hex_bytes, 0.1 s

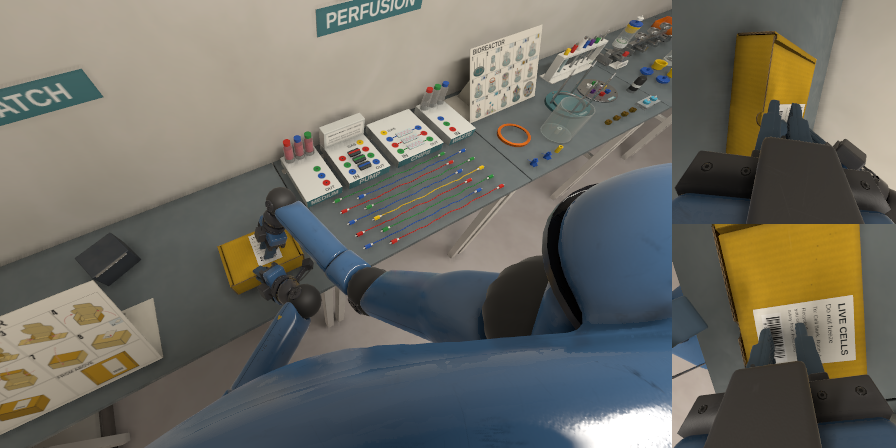R -215 796 384, -33 93 -16, -46 -1 89, 27. L -215 763 296, -65 57 51, -27 -80 54, 12. Base. Camera 1668, 0 86 52, 100 0 0

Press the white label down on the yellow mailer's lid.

8207FE7A080080C801B2884C822802800800800DE6800800800
